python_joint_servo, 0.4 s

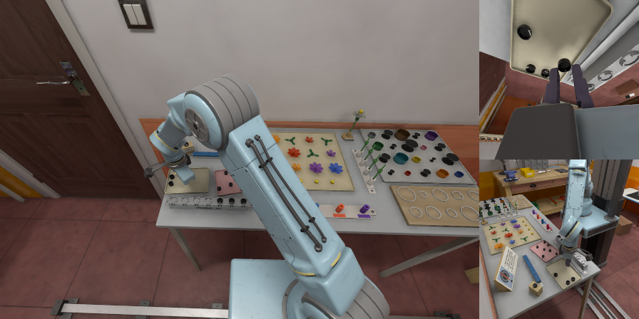R joints -43 47 4 93 -17 46 86, 448 403 63, 0 0 -100, -75 -67 0, 18. Torso joints 496. Base. Camera 16 187 698, 63 1 -77, 2 -100 0
arm.servo_j([-0.756, 0.813, 0.073, 1.632, -0.290, 0.809, 1.497])
arm.gripper.move(0.018)
torso.move(0.496)
base.move(0.000, 0.000, 0.000)

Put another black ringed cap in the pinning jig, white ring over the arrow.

arm.servo_j([-0.638, 0.636, 0.219, 1.992, -0.417, 0.627, 1.087])
arm.gripper.move(0.017)
